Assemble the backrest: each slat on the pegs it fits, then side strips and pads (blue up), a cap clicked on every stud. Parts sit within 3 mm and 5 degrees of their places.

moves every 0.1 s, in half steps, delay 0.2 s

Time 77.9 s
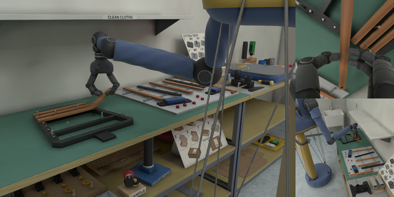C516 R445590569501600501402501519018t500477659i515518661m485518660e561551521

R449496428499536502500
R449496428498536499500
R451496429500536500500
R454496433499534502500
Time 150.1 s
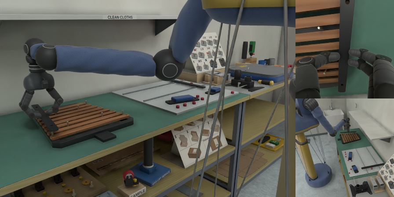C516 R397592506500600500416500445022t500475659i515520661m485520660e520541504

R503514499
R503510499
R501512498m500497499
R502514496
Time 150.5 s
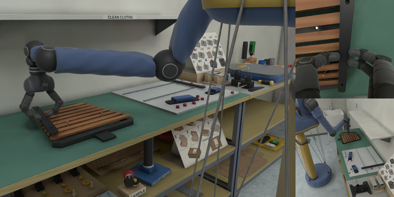C516 R397595506500600500416500446022t500475659i515520661m485520660e520541502

R502514496
R501510498
R501504498
hold
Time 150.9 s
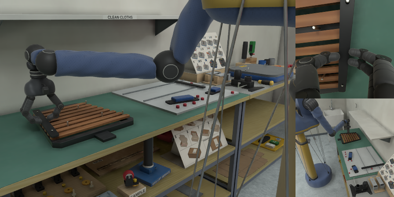C516 R397598506500600500416500446022t500475659i515520661m485520660e521542499

hold
Rt500503499i500497499m500498500
Rt500499500i500499500m500499500
Rt500498500i500502500m500502500
Rt500497500i500503500m500503500
Rt500496500i500505500m500505500
Rt500496500i500507500m500507500
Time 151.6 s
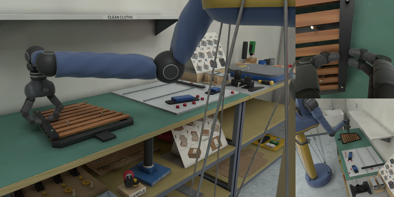C516 R397599506500600500416500446024t500474659i515520661m485520660e521542499

Rt500498500
hold
Rt500500499
hold
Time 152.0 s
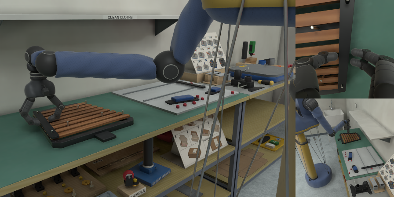C516 R397599506500600500416500446034t500470659i515527661m485527661e521542499

R501490498
R503474499
R510458507
R524450520
R542456537501498498500e523502559
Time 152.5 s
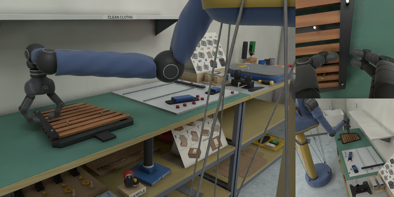C516 R397596506500600500416500446035t500470658i515528661m485528661e521542500

R561472554e543508559
R573488567498498499500t500501500e559514549
R577496571498498499500
R580498570
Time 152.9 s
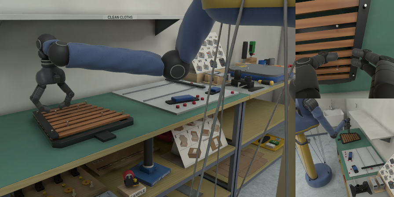C516 R408588516500600501416500445035t500470658i515528661m485528661e528543513

R577498571501498498500
R577498571501496498500
R577498571e564508529
R577498571501498498500e564506529
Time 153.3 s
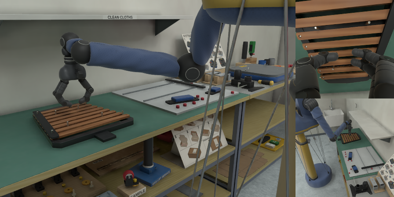C516 R425588533500600500417500443034t500471658i515528661m485528661e544547521

R577498571e562504524
R577498571500498500500e561504520
R577498571
R577498571501498498500
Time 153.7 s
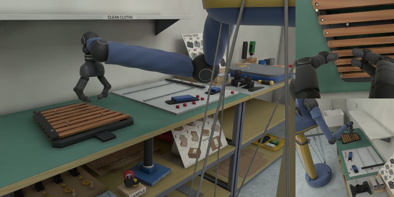C516 R442588549500600500418500442034t500471658i515528661m485528661e559549527

R577498571
R577498571503498499500e552500511
R577498571503496499500e550498512
R577496571e545498508
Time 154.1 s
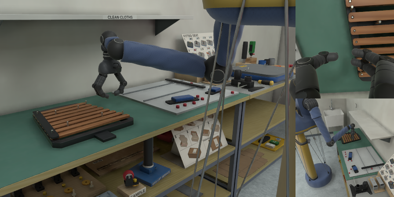C516 R459588565500600499419499441034t500471658i515528661m485528661e573550529

R577496571e541500501
R577498571501498498500e538500500
R577498571e535500501
R576496570503498499500e530498501
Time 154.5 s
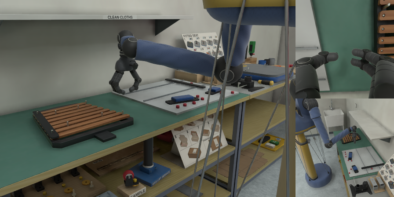C516 R476588582500600499420499439034t500471658i515528661m485528661e584550529

R576498570e527498499
R577498571503498499500e522498499
R577498571e520500500
R577496571501498498500e514498502
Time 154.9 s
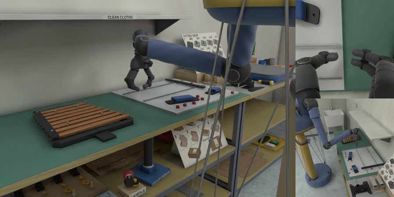C516 R493588598499600500422499438034t500471658i515528661m485528661e591550528

R577496571501496498500e509498504
R577496571e508498506
R576498570e505498509
R577498571503498499500e501496512
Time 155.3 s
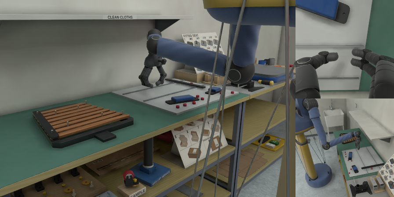C516 R510588614499600499423499436034t500471658i515528661m485528661e595550528

R577496571
R577496571501498498500
R576496570
R577496573503498499500e481496513
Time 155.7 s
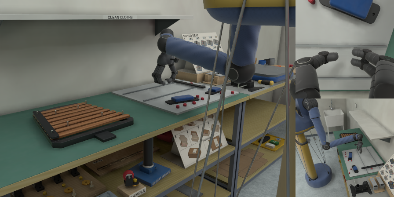C516 R528588630499600499424499435034t500471658i515528661m485528661e596549529

R577496573e477496516
R576496570503498499500e476494520
R576496570502496496500e473492525
R577496571e480488535
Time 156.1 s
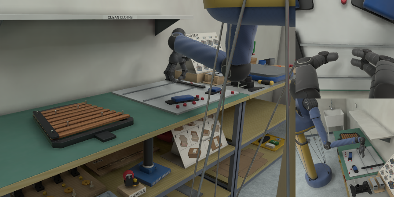C516 R545588647499600499425498434034t500471658i515528661m485528661e592548532

R577496571503498499500e482486540
R574496569e481484542
R569496565503498499500
R558494555
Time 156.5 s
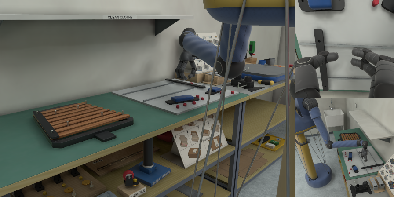C516 R562589663499600499426499432034t500471658i515528661m485528661e588546539

R549494547
R537494535
R523496522501498498500
R515496511
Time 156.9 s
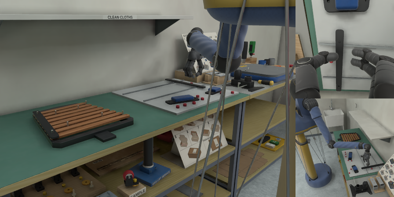C516 R574589675499600499427499432034t500471658i515528661m485528661e587542547

hold
hold
hold
R501496498
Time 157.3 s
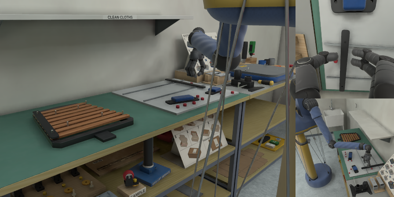C516 R577588677500600499427499431034t500471658i515528661m485528661e587541550

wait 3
R490502508
R477510522502500501500
R463518538
R452524551
